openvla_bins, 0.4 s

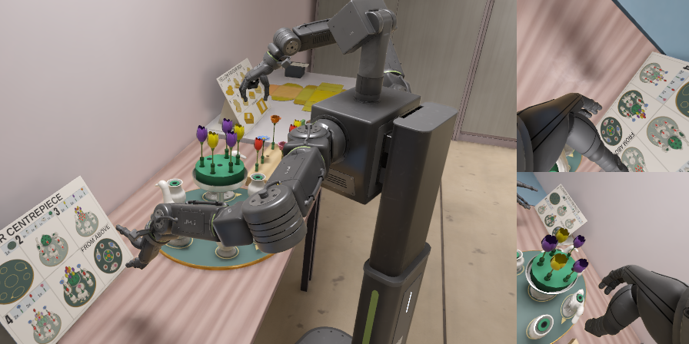R -9 -241 1484, -1 88 48, -100 1 -4, 50, tips 12 8 105, 20 71 105, 5 70 106, -8 33 54, -18 33 49. L -324 181 1112, -84 -7 53, -15 -92 -37, 81, tips 13 12 103, 17 -91 104, 4 -92 105, -11 -92 102, -23 -90 84. Base. Camera 864, 3 -88 -48

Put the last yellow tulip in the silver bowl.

159 110 197 128 150 141 159 128 128 128 128 128 128 128 128 128 128 129 129 128 128 128 128 128 128 128 128 128 255 128 128 128 128 128 128 128 128 128 128 128 128 128 128 128 128 128 128
